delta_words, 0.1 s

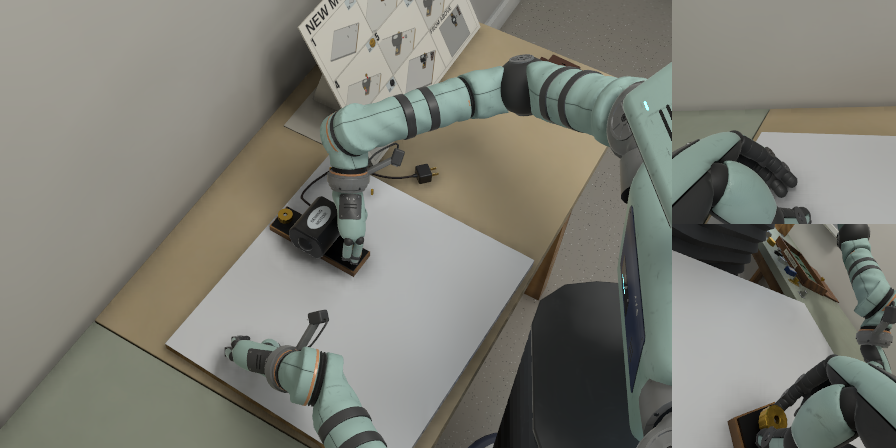R 28 1288 862, -1 100 -1, -5 -1 -100, 9, tips 14 25 105, 14 56 106, 6 37 63. L -122 1304 702, 0 78 63, 100 2 -3, 20, tips 12 -23 104, 17 -55 105, 3 -56 105. Base. Camera 1336, 0 82 58, 100 0 0

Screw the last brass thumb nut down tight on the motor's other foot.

R left 1 down 1 away 1 tipaway 0 open 6t501496500i498505500m500500500 L down 13 near 1 tipright 1 open 10t500500500i500500500m496480505 B500500500
